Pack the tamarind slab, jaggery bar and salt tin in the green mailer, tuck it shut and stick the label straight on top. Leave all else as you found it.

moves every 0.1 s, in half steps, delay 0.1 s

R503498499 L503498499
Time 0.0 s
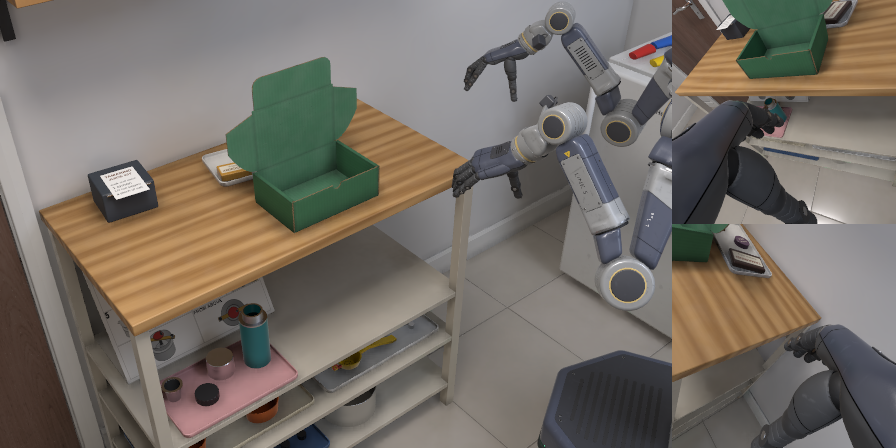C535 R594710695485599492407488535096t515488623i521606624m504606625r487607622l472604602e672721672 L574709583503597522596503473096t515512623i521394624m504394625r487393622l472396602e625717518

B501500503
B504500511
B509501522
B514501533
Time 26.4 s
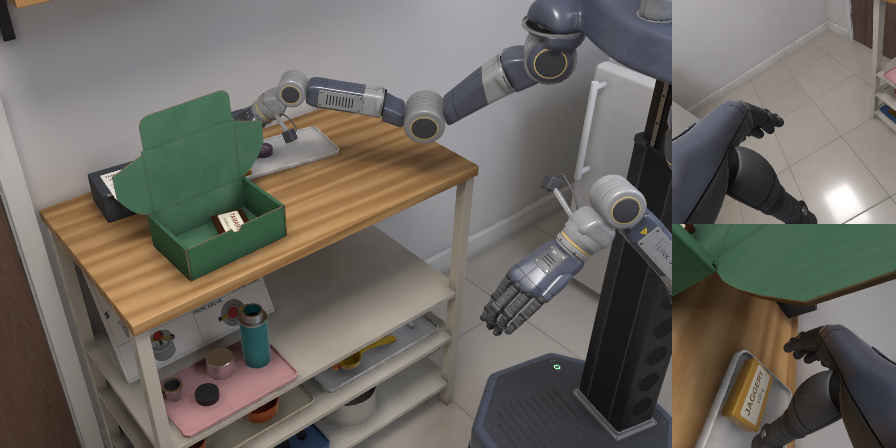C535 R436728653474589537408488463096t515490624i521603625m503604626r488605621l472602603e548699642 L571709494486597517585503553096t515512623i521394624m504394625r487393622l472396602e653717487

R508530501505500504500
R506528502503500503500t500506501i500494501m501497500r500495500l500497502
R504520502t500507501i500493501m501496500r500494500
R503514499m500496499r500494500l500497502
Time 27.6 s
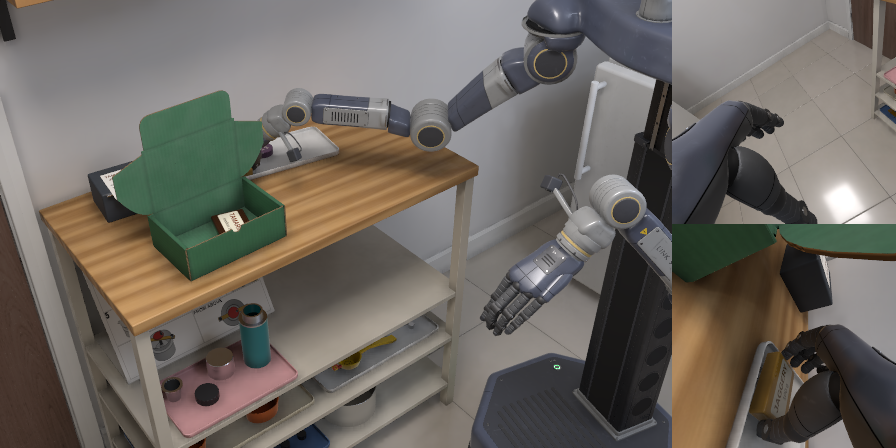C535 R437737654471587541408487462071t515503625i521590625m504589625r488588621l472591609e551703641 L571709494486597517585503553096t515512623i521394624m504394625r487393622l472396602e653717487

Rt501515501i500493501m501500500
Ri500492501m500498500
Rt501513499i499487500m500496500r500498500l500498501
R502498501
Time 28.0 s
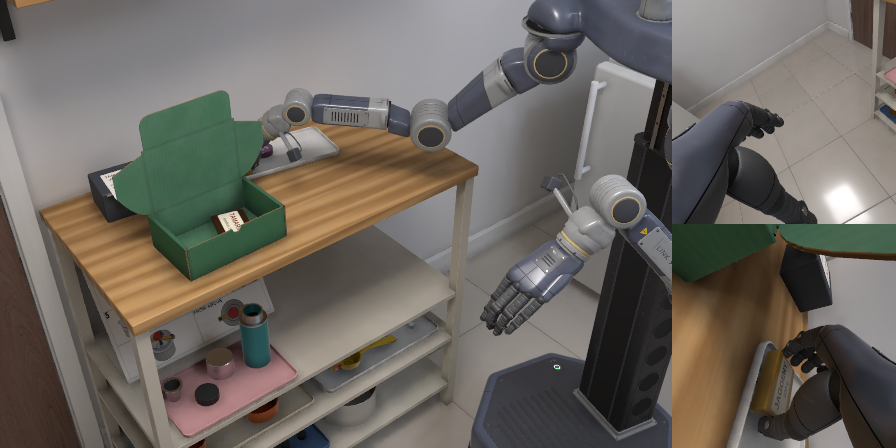C535 R437737654471587541408487462070t515507625i522593626m504591625r488589621l473591608e551703641 L571709494486597517585503553096t515512623i521394624m504394625r487393622l472396602e653717487

Rm500497500r500498500
R504496502t501515499i499486500m500497500r500497500l500497500
R504490500t501516499m500497500
R504480500
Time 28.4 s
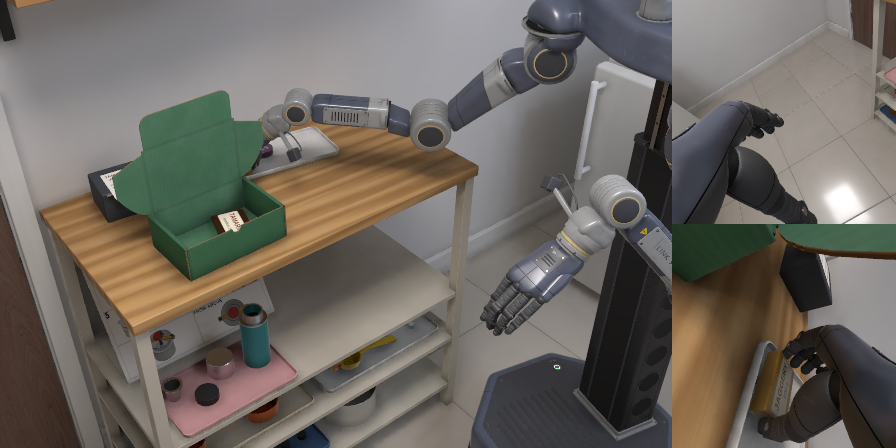C535 R437736654471587541408487462069t515506625i521591626m504589625r488587621l473588609e551703641 L571709494486597517585503553096t515512623i521394624m504394625r487393622l472396602e653717487

R514460502
R526444504500498500500
R546438504501496498500
R564436503501496498500
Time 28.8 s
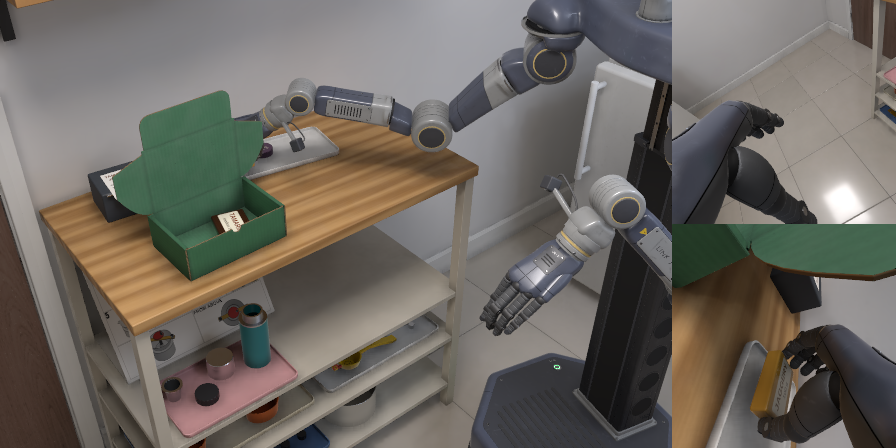C535 R439729654471587540408487462068t515506625i521591626m504588625r488585621l473587609e553704642 L571709494486597517585503553096t515512623i521394624m504394625r487393622l472396602e653717487

R578442496502494501500
R585452488501492503500
R588462476501492503500
R588468465503490503500e551538497
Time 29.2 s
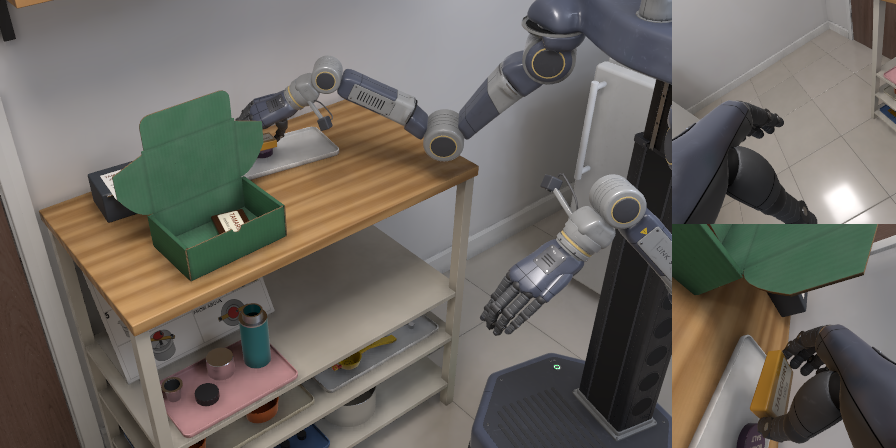C535 R455716653468586540411487457068t515506625i521591626m504588625r488585621l473587609e561712643 L571709494486597517585503553096t515512623i521394624m504394625r487393622l472396602e653717487

R582476450506490507500e551536493
R572480437506490507500
R551482424506488507500
R530480413505488509500
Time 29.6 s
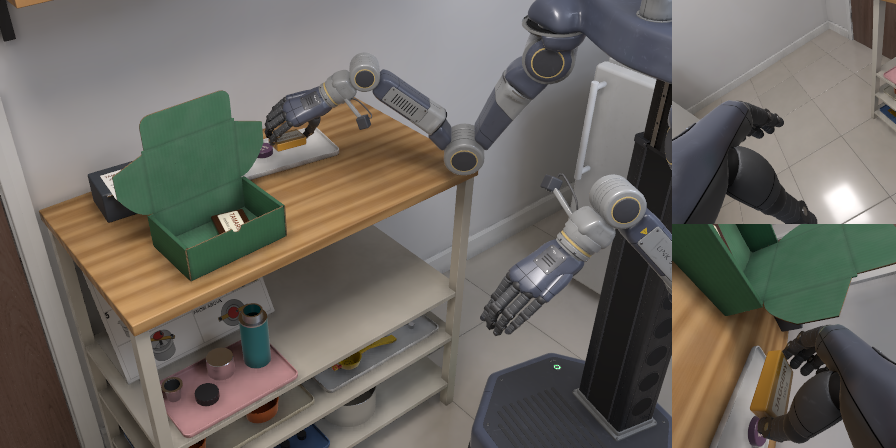C535 R473711643461583540415484450068t515506625i521591626m504588625r488585621l473587609e572720641 L571709494486597517585503553096t515512623i521394624m504394625r487393622l472396602e653717488

R506480409504488506500
R483480411503488503500
R464480415502490501500
R451482421502492501500
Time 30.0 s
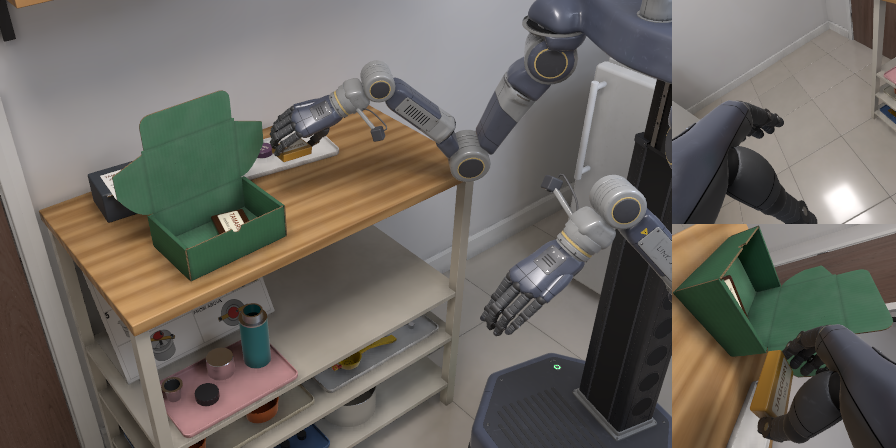C535 R474706624453580539421482442068t515506625i521591626m504588625r488585621l473587609e571721637 L571709494486597517585503553096t515512623i521394624m504394625r487393622l472396602e653717487

R439486427500494500500t500517499m501499500
R433492433497496497500
R430506440496496494500
R427518446495496491500
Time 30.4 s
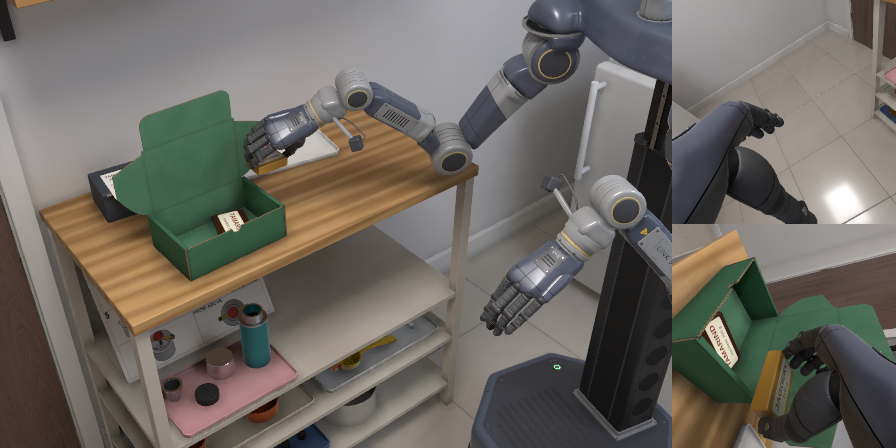C535 R461704607453580537423483438068t515507625i521591626m504588625r488585621l473587609e559712631 L571709494486597517585503553096t515512623i521394624m504394625r487393622l472396602e653717488

R432530454493498491500
R443538465493498491500
R459534479493498491500
R477524488
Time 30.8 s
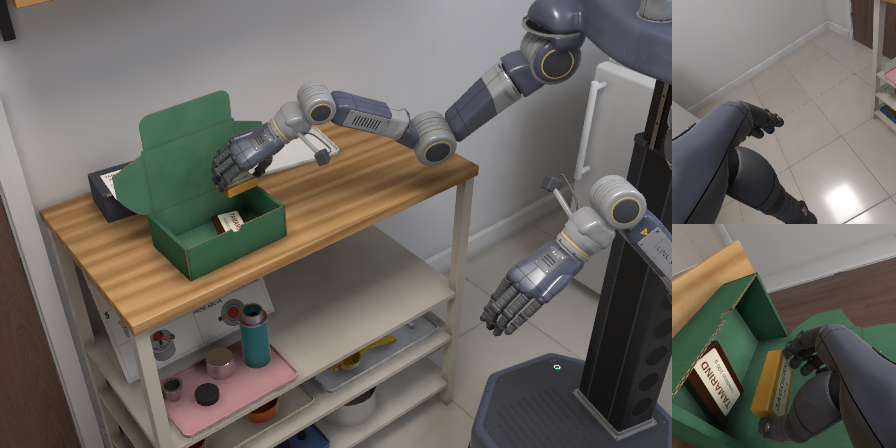C535 R446711596459585533423487438068t515507625i521591626m504588625r488585621l473587609e549702625 L571709494486597517585503553096t515512623i521394624m504394625r487393622l472396602e653717488

R491512496498500499500
hold
hold
hold
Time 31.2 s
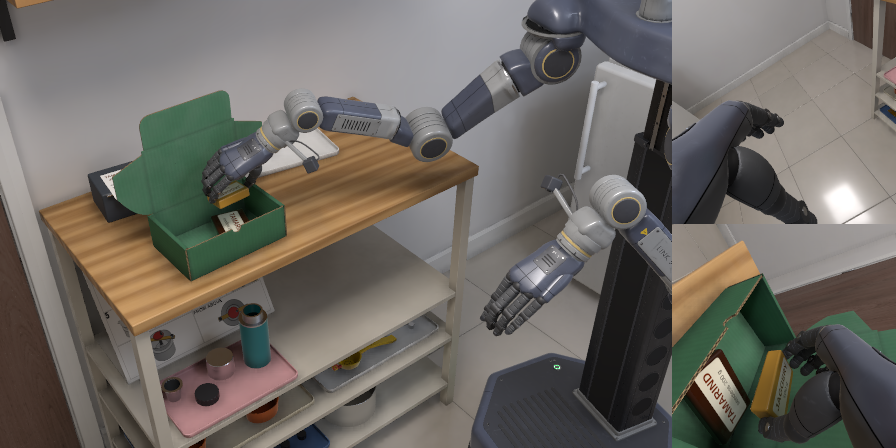C535 R442714594461587531423488438068t515507625i521591626m504588625r488585621l473587609e547699624 L571709494486597517585503553096t515512623i521394624m504394625r487393622l472396602e653717488

R502510501
R500526500
R500548500
R502562501
